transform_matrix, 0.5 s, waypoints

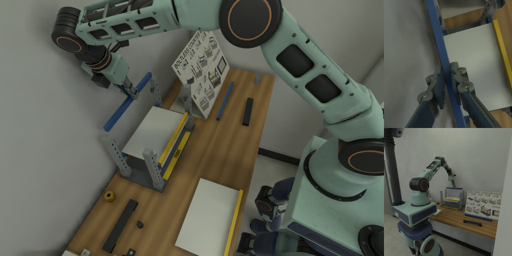R 660 47 1091, 5 -37 -93, -99 -14 0, 11. Base. Camera 216 395 1564, 33 -53 -79, -87 -50 -3
matrix: 0.135 -0.989 0.052 0.660 -0.919 -0.145 -0.366 0.047 0.370 0.001 -0.929 1.091; gripper: 0.011
base: 0.000 0.000 0.000

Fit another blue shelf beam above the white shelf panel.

matrix: 0.134 -0.990 0.052 0.660 -0.920 -0.143 -0.365 0.047 0.369 0.001 -0.929 1.081; gripper: 0.000
base: -0.001 0.000 0.000
